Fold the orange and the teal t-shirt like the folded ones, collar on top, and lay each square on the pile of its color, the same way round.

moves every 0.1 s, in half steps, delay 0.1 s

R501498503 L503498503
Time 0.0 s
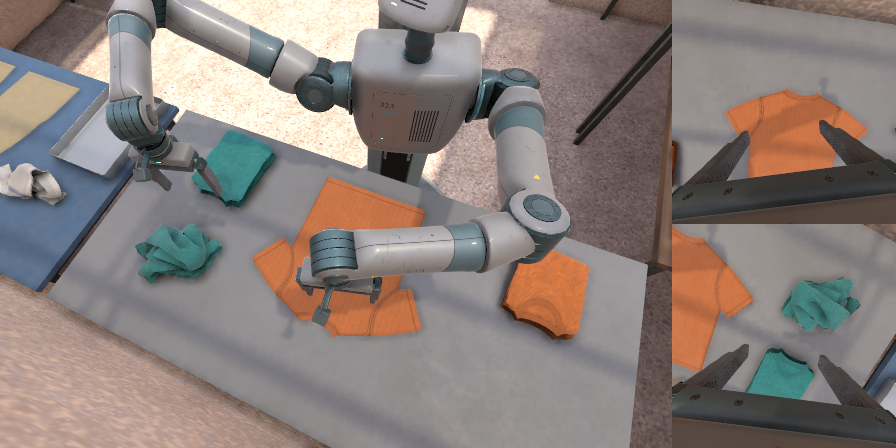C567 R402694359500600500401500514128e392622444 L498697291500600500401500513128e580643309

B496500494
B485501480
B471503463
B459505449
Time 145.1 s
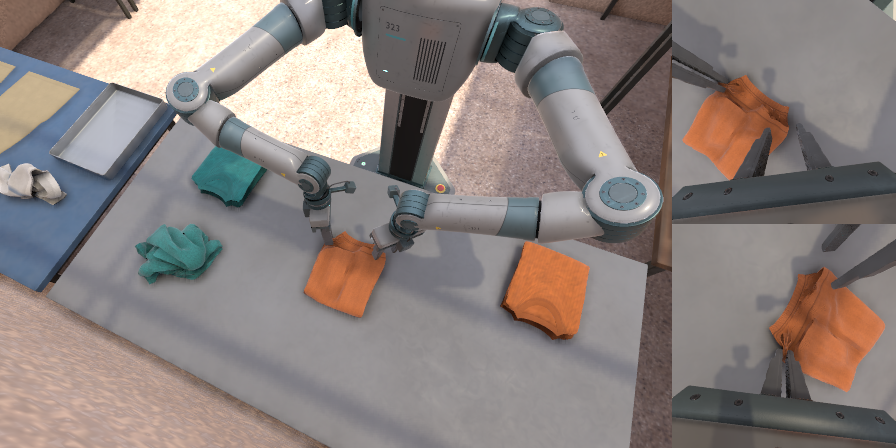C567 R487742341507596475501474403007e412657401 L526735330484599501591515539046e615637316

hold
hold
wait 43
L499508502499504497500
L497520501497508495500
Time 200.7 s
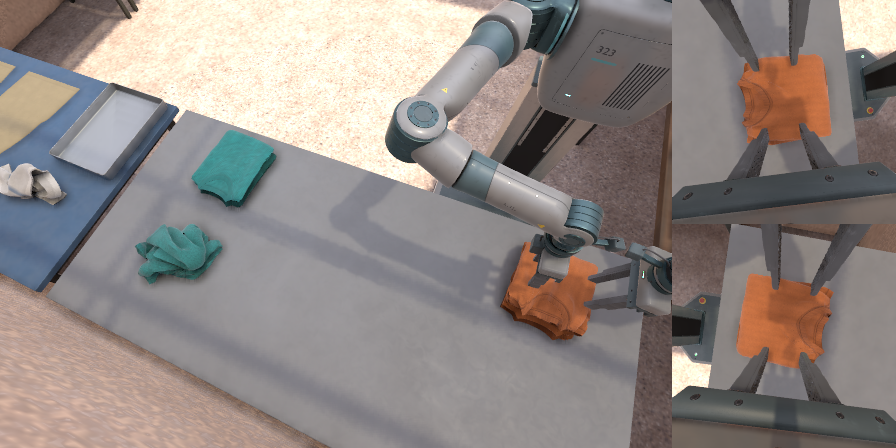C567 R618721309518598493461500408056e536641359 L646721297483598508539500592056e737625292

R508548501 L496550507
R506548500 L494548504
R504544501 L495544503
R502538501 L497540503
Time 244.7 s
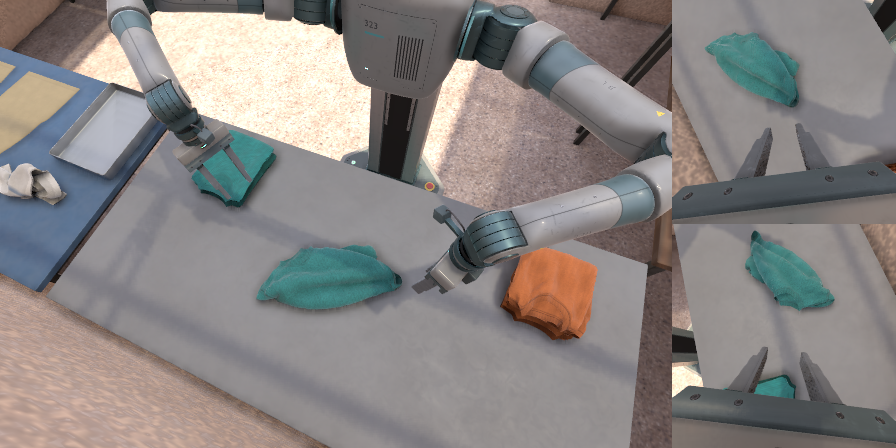C567 R429700363528593477426506433059e377625457 L540700300475597498571520568044e638630329

R487492513494494494500 L387514522480532496500e395490461
R487492513493492496500 L388516520480532496500
R488490511493492496500 L391516518480532497496
R488490511493492496500 L391516516480532497500
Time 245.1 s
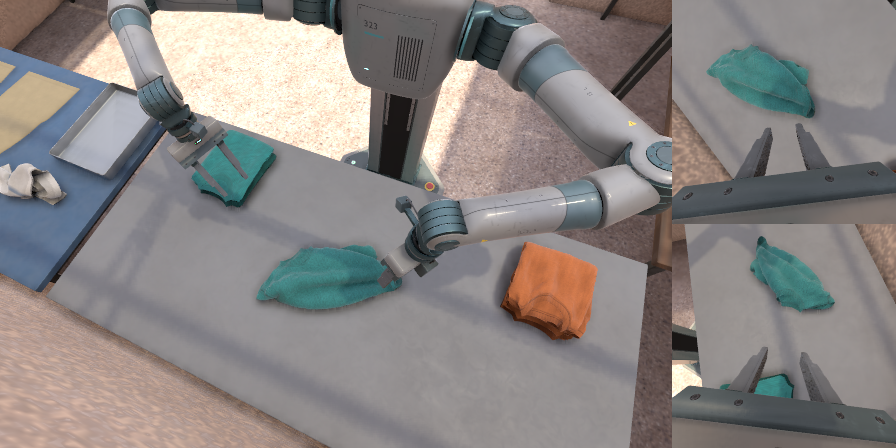C567 R426699365532591475429506430059e376627462 L522703303476597492582524552041e621629323

R488490511494494494500 L393516517480534496500
R488490511494494494500 L393518517482536492500e384496480
R488490511494492494500 L391520516482536490500e372496485
R488490511493492496500 L389522518483538488500e364496491
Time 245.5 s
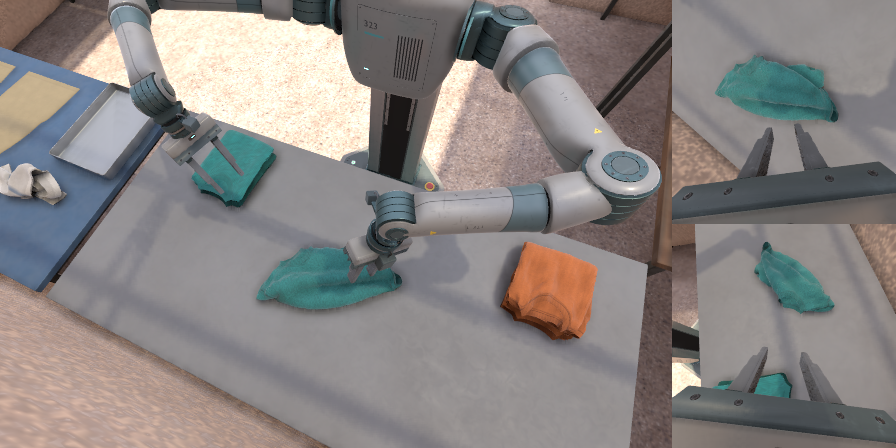C567 R424698367536589473432505427059e375629466 L504706305478597487591525533040e603628320

R488490511493492496500 L385524516484538486500
R488490511493494496500 L383524516484538484500
R488490511493494496500 L383526516484538484500
R490490511494492494500 L383528516484538486500
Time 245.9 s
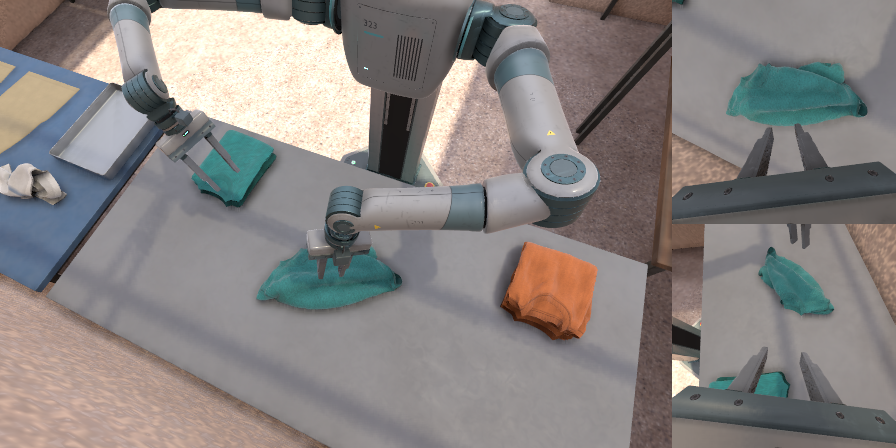C567 R422696368539587471435504424059e375631470 L486710307483597483598519511040e581629320

R490490511494492494500 L385530516484538486500
R490490511493492496500 L387532515484538486500e363518532
R490490511493492496500 L392534513482540485497
R490490511493492496500 L398534510482540485500
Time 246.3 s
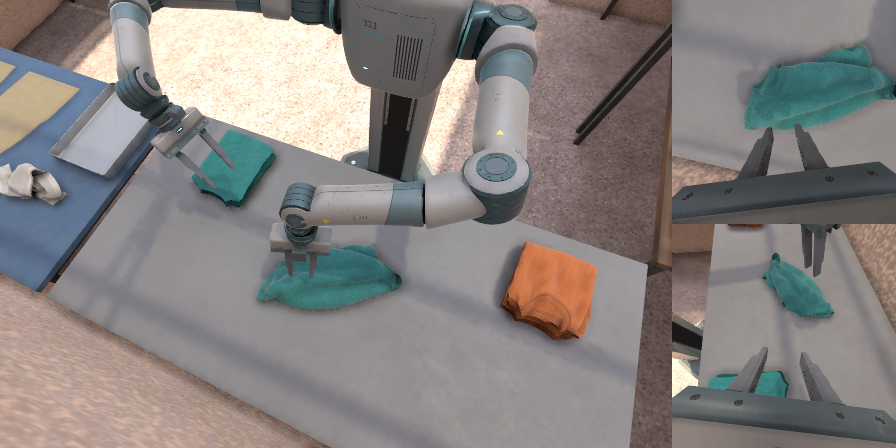C567 R419695370543585470439504421059e375633474 L467715309488597478599510489037e559631324

R490490511494494494500 L406534509482540485500
R488490511494494494500 L416536506484538486500
R488490511493494496500 L427538503484538486500
R490490511493492496500 L439538501484538486500
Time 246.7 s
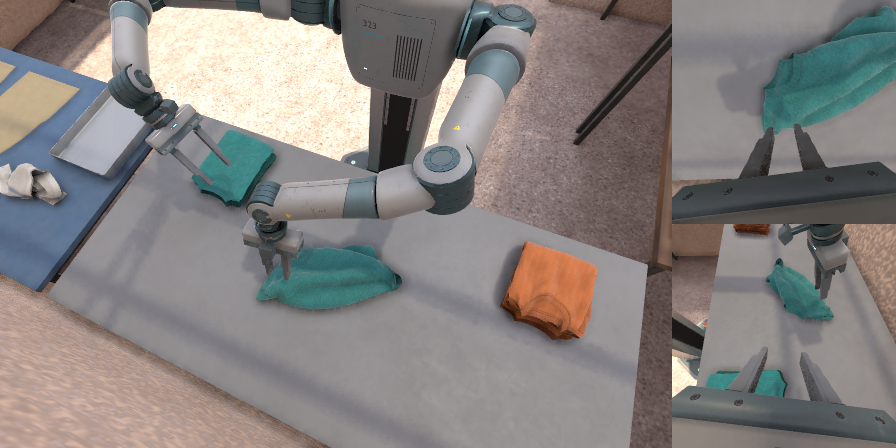C567 R417694371547582469442503419059e375635477 L453722310490595472595500467037e542636330

R491490509493492496500 L453538497484536486500
R490490511494492494500 L464538494489528490500
R488490511493492496500 L473540493e458530526
R490490511493492496500 L480544491
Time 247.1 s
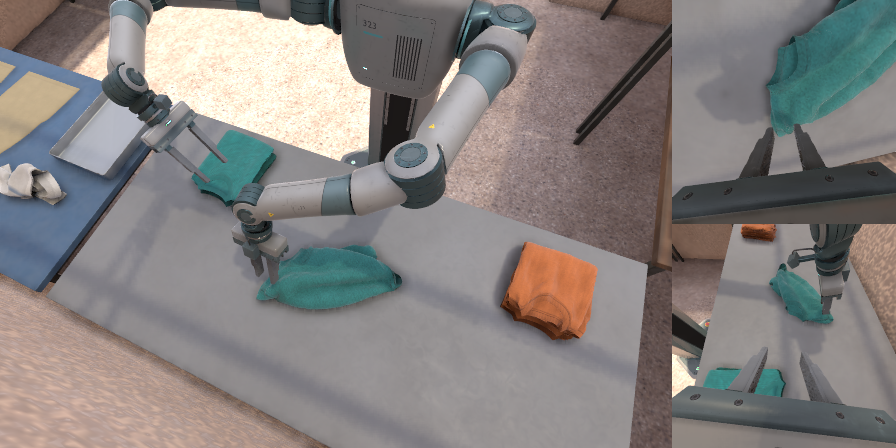C567 R415693373551580468445501416059e375636480 L446728310492594467588491453037e534641335

R489490509493492496500 L484546491497502501500
R489490509494494494500 L488546492
R491490509494494494500 L492546493
R493492508 L496534494
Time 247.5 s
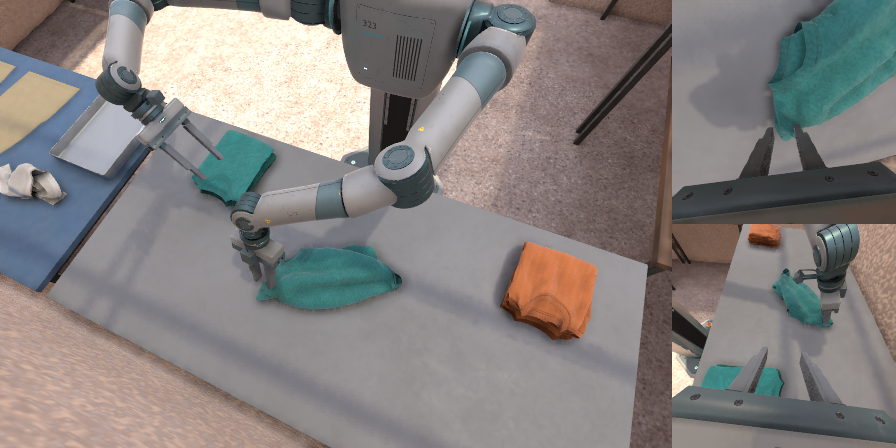C567 R413692374555577467449500414059e375637482 L443736308491594466587491452037e530646337

hold
hold
hold
hold
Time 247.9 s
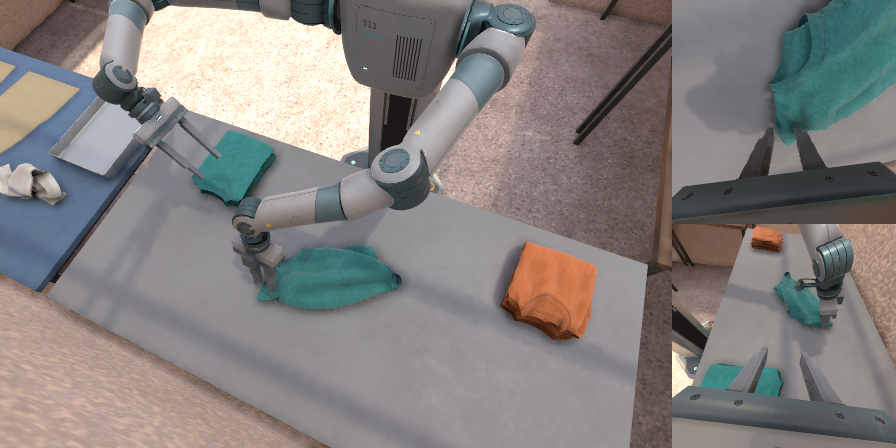C567 R412691375556576467449500414059e375638483 L443738307491594466587491452037e530648338

hold
hold
R504498499
R506498500 L504496499
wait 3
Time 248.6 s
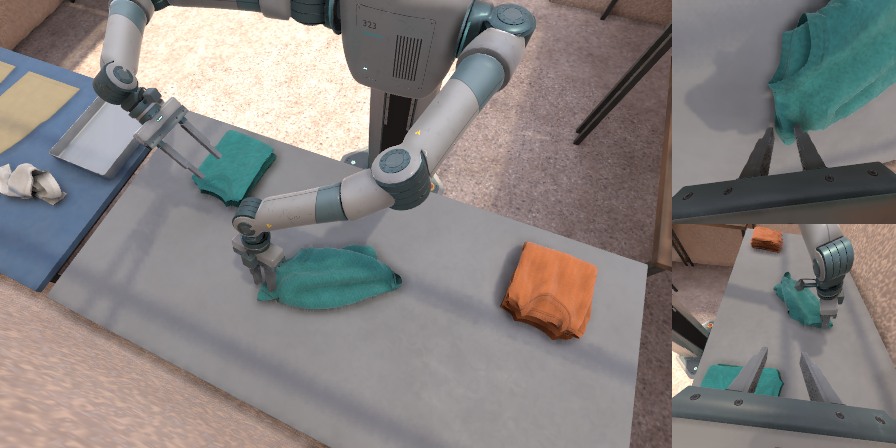C567 R413691375556576467449500414059e375638482 L443738307491594466587491452037e530648338

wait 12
L504502499499498497500
L505508497497496497500
L506512496496494494500
L506514494496494494500
L506514494496494494500
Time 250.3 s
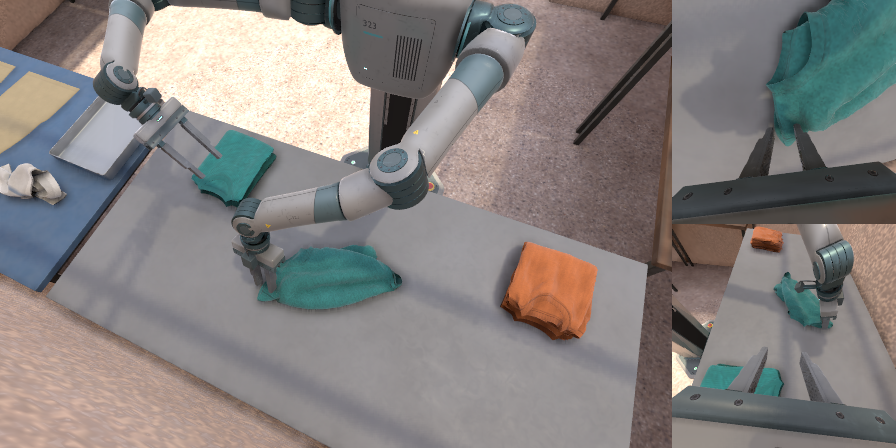C567 R413691375556576467449500414059e375638482 L443740307494593465588488454037e528650339

L506514494496494494500
L506514496494494494500
L506512496
L505508497495496496497
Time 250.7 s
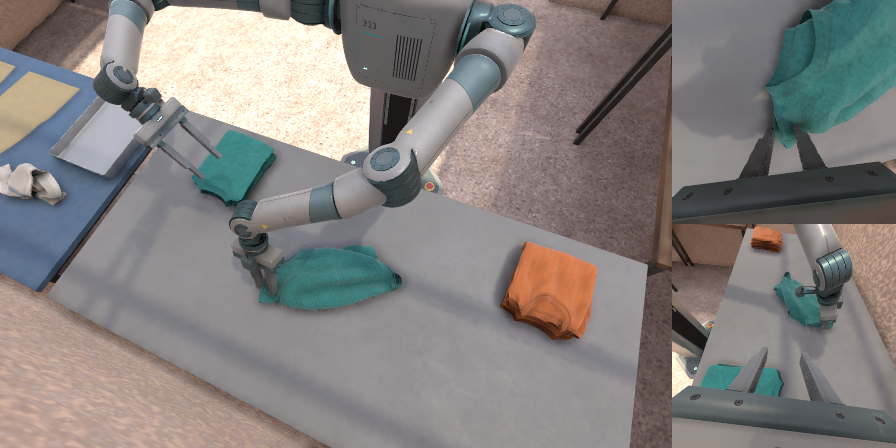C567 R413691375556576467449500414059e375638482 L444742305498593462589484457037e525652342

hold
hold
L502498501500500500495
hold
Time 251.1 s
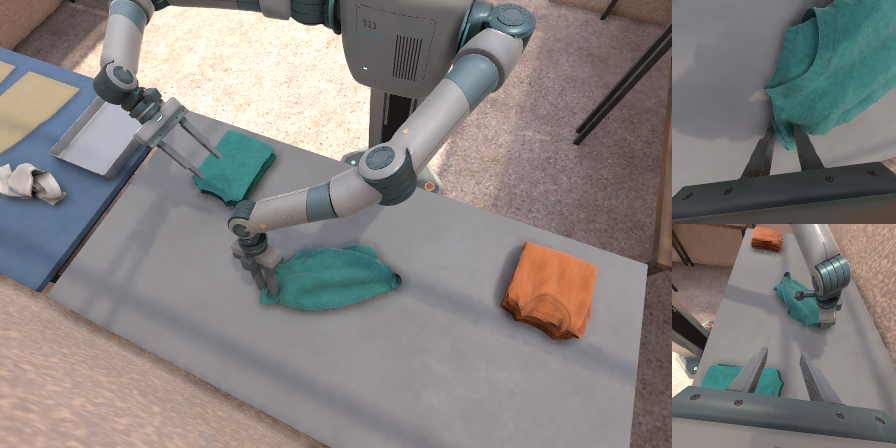C567 R413691375556576467449500414059e375638482 L444743305500592461589482459029e524652343

L504498501
hold
L504498501500500500494
hold
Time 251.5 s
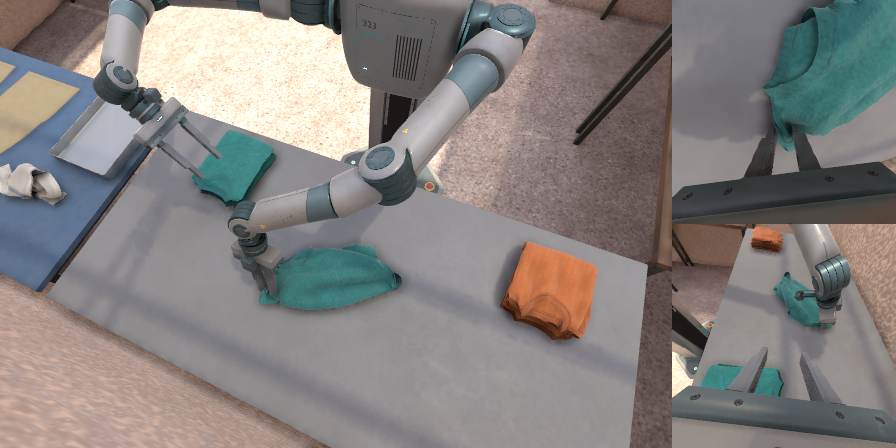C567 R413691375556576467449500414059e375638482 L444743305500592461589482458023e524652343

L504498501
hold
L504498499499500502494
hold
hold
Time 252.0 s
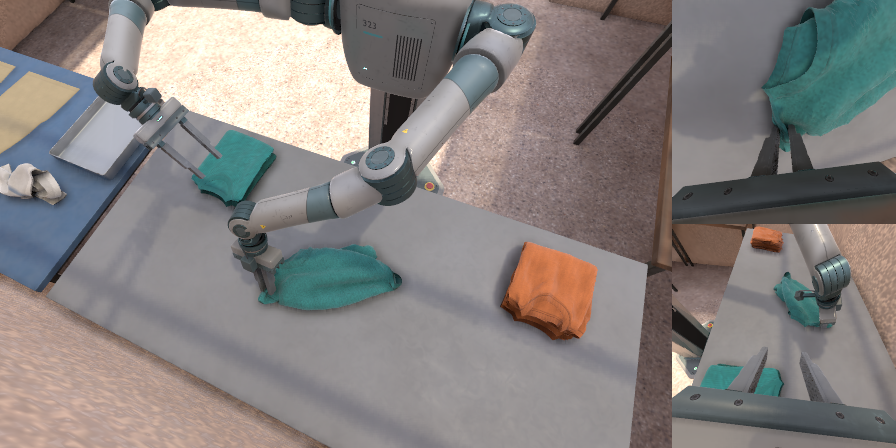C567 R412691375556576467449500414059e375638482 L444743305500592461589483458017e524652342

hold
hold
L504498501500500500494
hold
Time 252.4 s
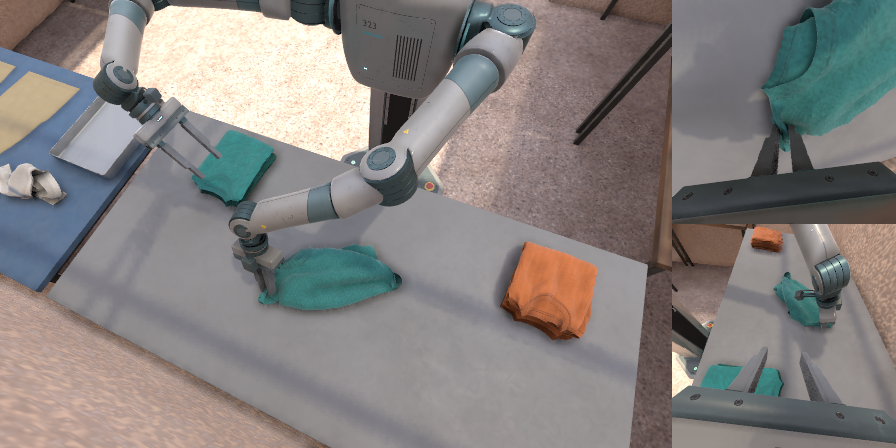C567 R413691375556576467449500414059e375638482 L444743305499592461589483458011e525652342

hold
hold
L504498501500500500496
hold
hold
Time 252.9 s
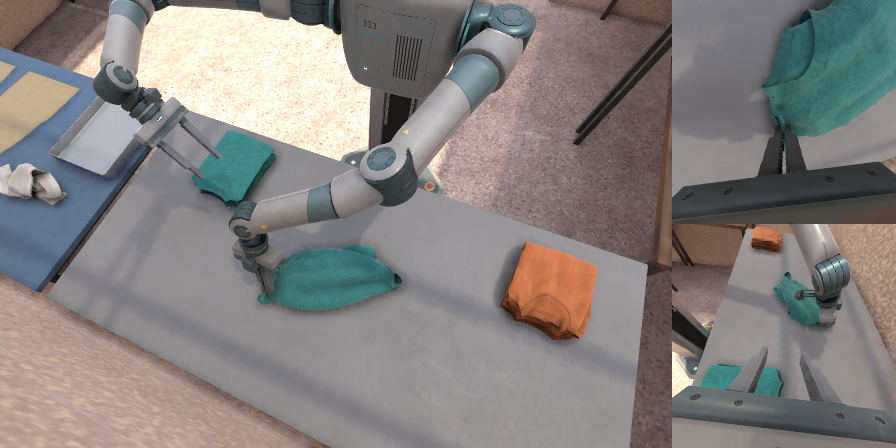C567 R413691375556576467449500414059e375638482 L444743305500592461589483458006e525652342

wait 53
L504492501
L506482502
L506472502
L506462502
L504454501
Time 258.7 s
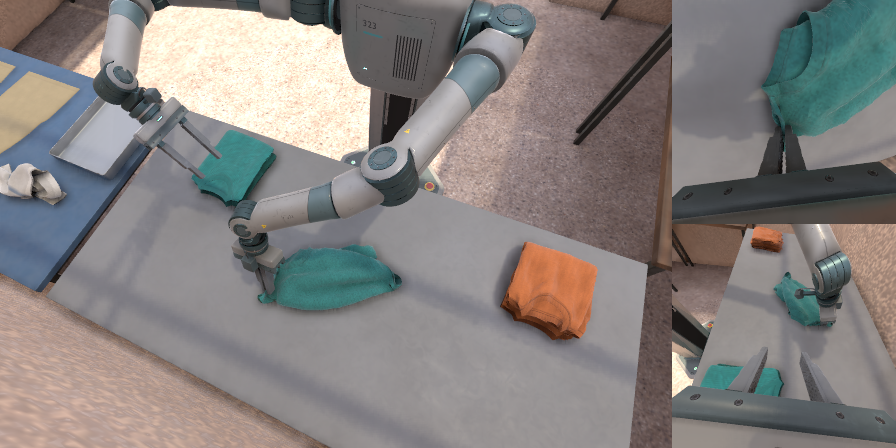C567 R413691375556576467449500414059e375638482 L445741305500592461589483458006e526650341

L504448501
L504454501e496474501
Re500492494 L504468501e495480503
hold
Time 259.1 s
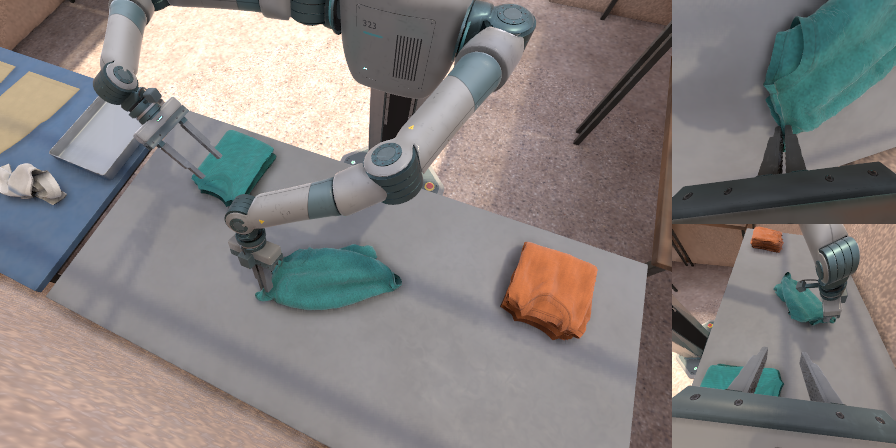C567 R413691375556576467449500414059e375637482 L445734305500592461589483458006e526645340

hold
hold
hold
hold
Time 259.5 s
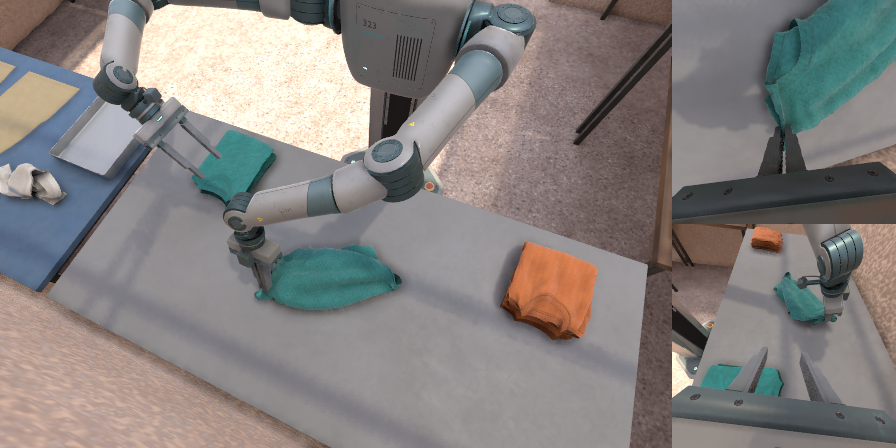C567 R413691375556576467449500414059e375637482 L445733305500592461589483458006e526645340

R505494497498500499500 L508478503500494506500
R506490496497500497500 L513456504503486511500
R509488492 L519440506503480518500
R509486492497500497500 L521434507504478518500
R509486492495498496500 L523432506504478520500
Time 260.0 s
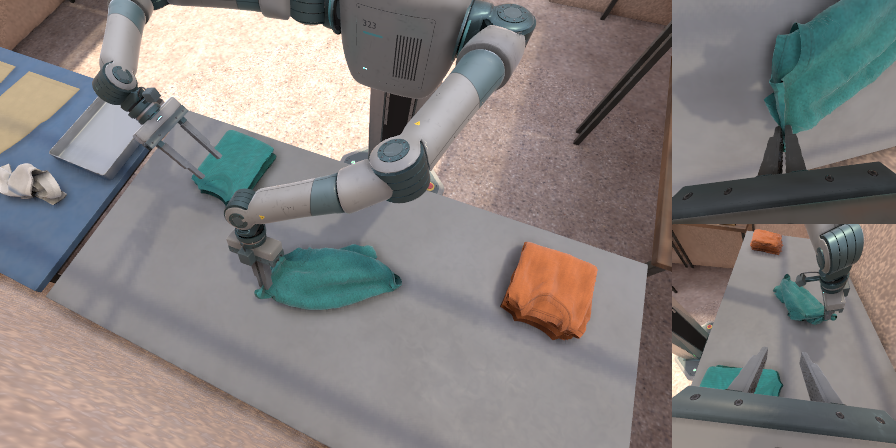C567 R413690374557575466449499414059e375637482 L446727305497592461593489465006e532639337

R509486492496498494503 L523432506504478518500
R509486492496500494500 L523432506504478520500e541456478
R507486492496500494500 L525432506504478518500
R507486492 L525430506504478520500
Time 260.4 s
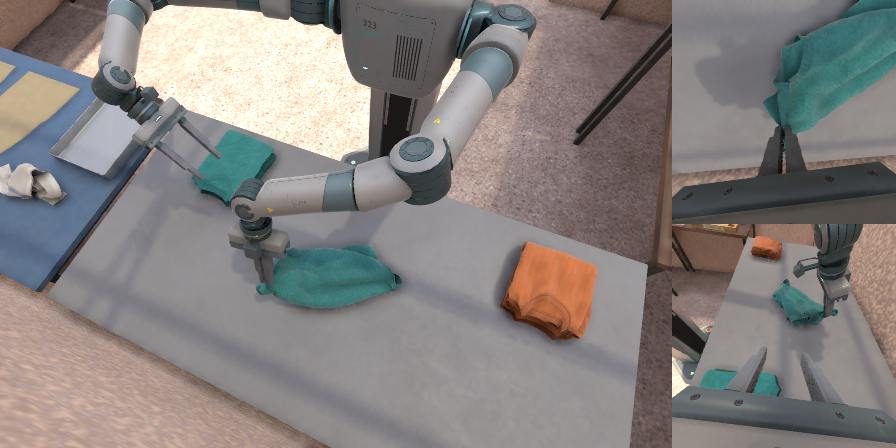C567 R414689372559573465450499413062e375637482 L450717306491592463597499476006e539632333

R509486492496500494500 L527432507504478518500
R509488492 L528432505504478520500
R509488492496500494500 L528432505506478519500
R509488492 L530430504504478518500
